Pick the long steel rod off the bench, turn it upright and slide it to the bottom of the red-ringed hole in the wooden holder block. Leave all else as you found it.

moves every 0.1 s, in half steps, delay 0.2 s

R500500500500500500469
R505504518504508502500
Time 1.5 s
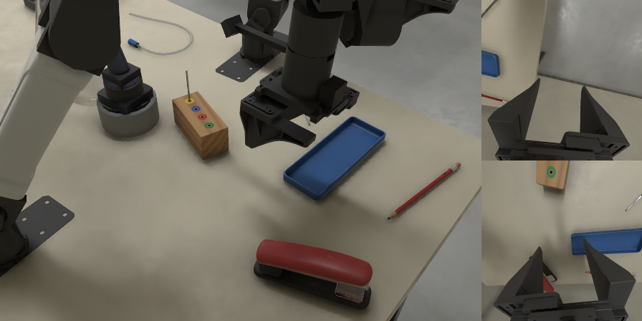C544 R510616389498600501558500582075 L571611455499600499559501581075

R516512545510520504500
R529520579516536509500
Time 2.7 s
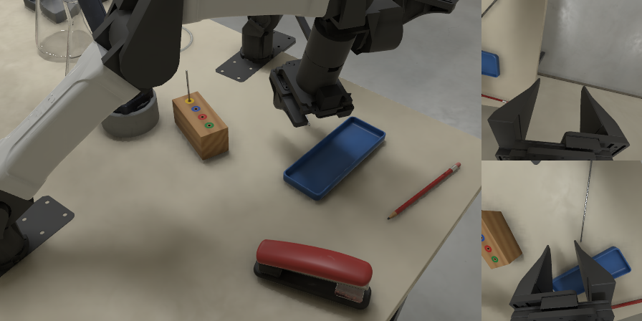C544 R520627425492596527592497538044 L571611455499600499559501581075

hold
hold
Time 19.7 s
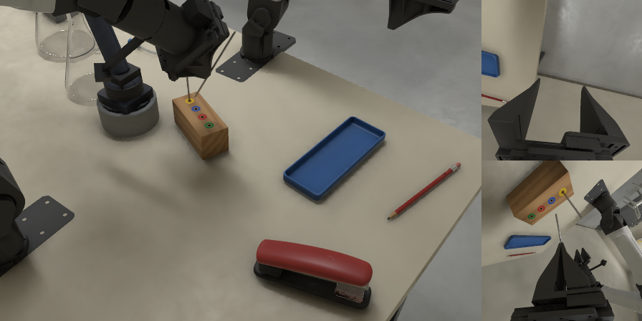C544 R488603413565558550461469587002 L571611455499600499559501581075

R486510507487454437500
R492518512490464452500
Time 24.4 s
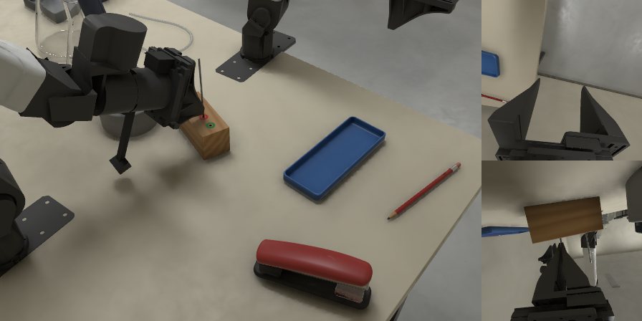C544 R485618412568532566429504571002 L571611455499600499559501581075

R500498496
R498496496
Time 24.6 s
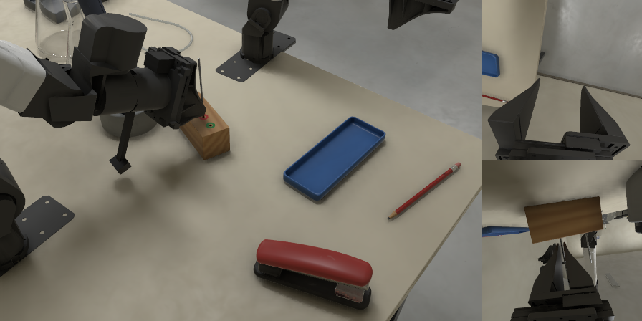C544 R485618412568532566429504571017 L571611455499600499559501581075

R487490485
R471480471
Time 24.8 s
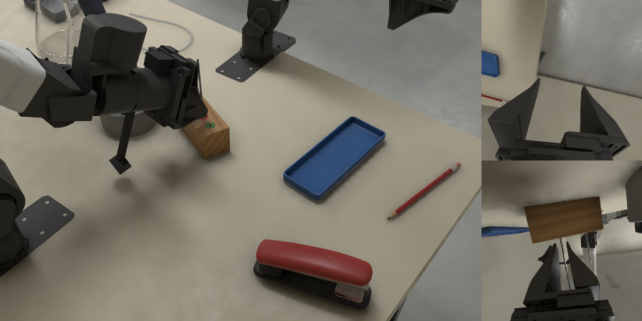C544 R485618412568532566430504571018 L571611455499600499559501581075

R456466454
R442462442
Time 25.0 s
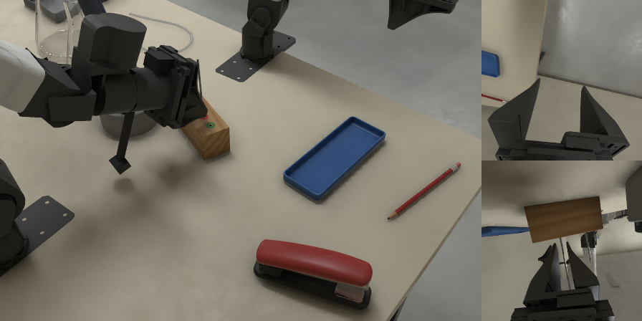C544 R485618412568532566430504571018 L571611455499600499559501581075

R431472431
R425490429
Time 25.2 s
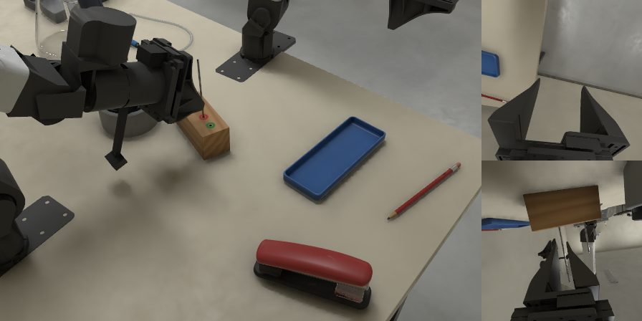C544 R483611410570527567430504571018 L571611455499600499559501581075

R429506433
R438518443
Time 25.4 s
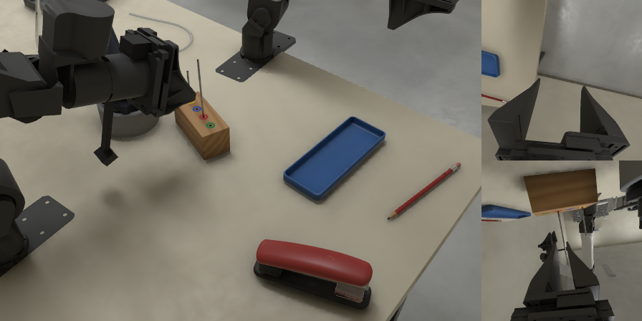C544 R481606408571523567430504572018 L571611455499600499559501581075

R454526460
R502498500500500498500
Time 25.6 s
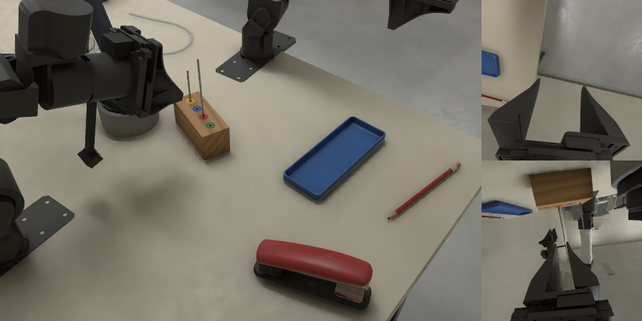C544 R476603402571523567431504572018 L571611455499600499559501581075

hold
R511462520509500484500
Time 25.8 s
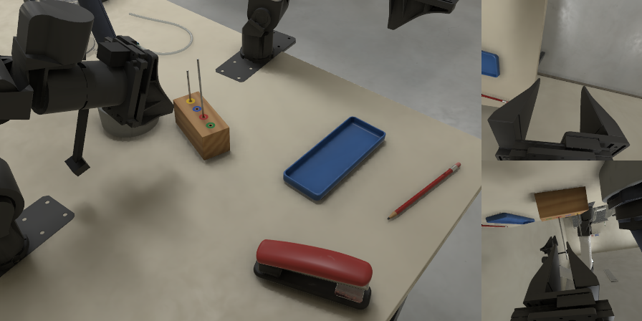C544 R474607401568530567430503571018 L571611455499600499559501581075

R507460532
hold
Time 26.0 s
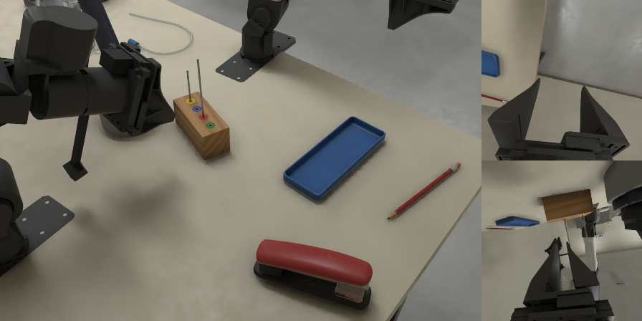C544 R475609398569533564432502573018 L571611455499600499559501581075

R509462522511500484500
hold
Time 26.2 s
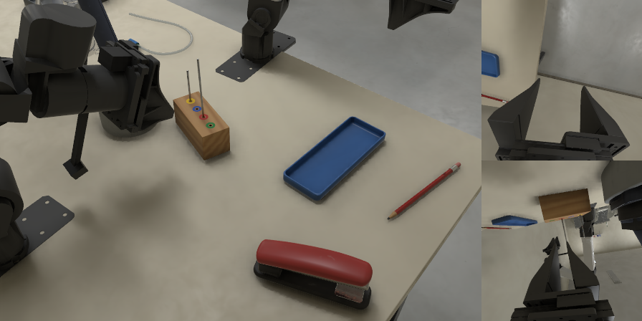C544 R474607400568531566430503571018 L571611455499600499559501581075

hold
R502488508
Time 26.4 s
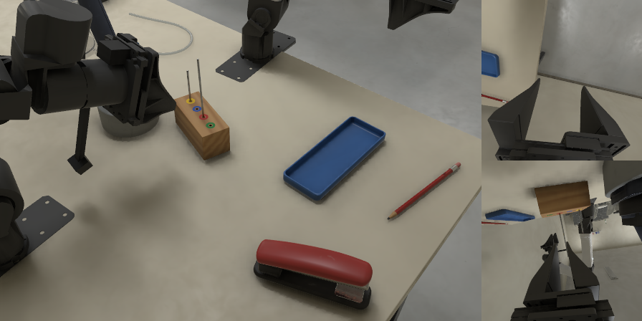C544 R475605401570527566430504572018 L571611455499600499559501581075

hold
hold
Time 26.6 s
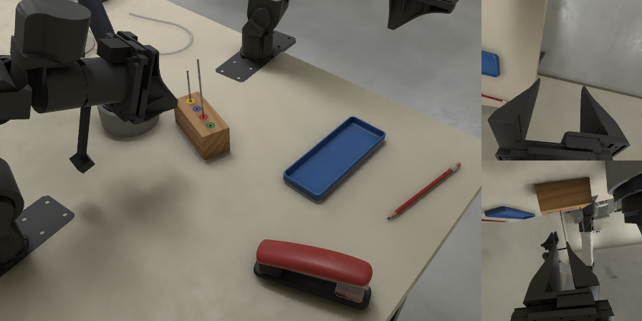C544 R475605401571526566431505572018 L571611455499600499559501581075

hold
hold
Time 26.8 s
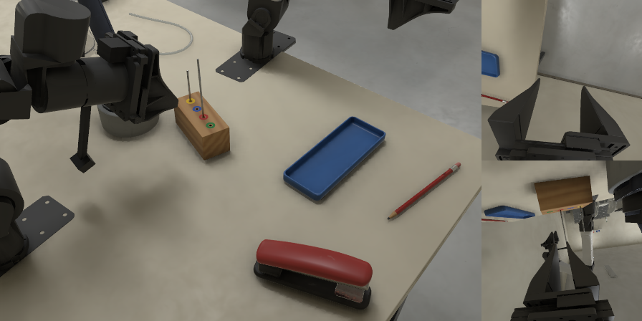C544 R476604401571526566431505572018 L571611455499600499559501581075

hold
hold
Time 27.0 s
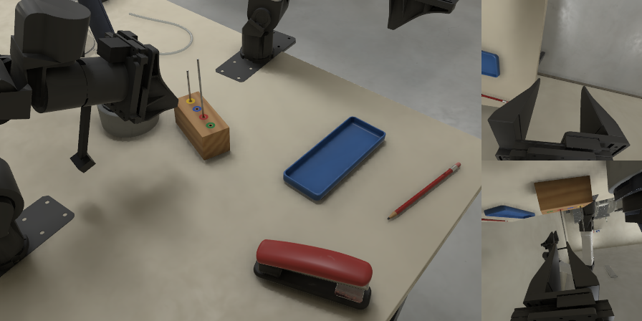C544 R476604401571526566431505572018 L571611455499600499559501581075

hold
hold
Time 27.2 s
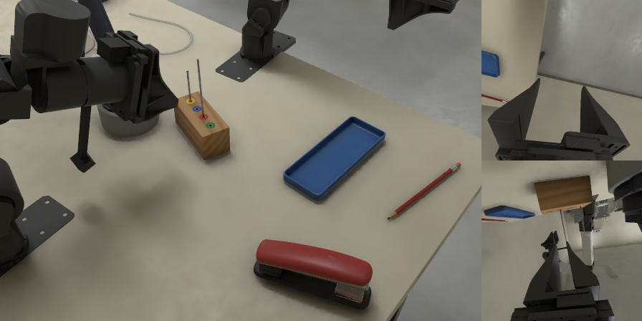C544 R476604401571526566431505572018 L571611455499600499559501581075

hold
hold
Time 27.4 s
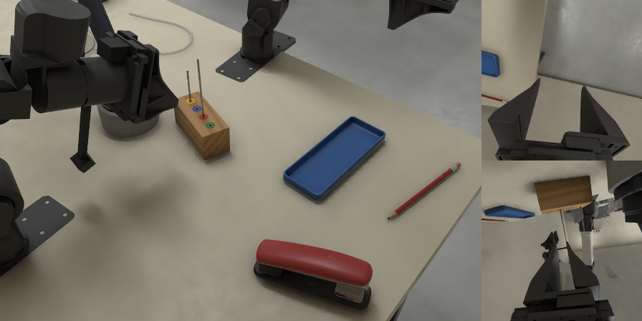C544 R476604401571526566431505572018 L571611455499600499559501581075

done
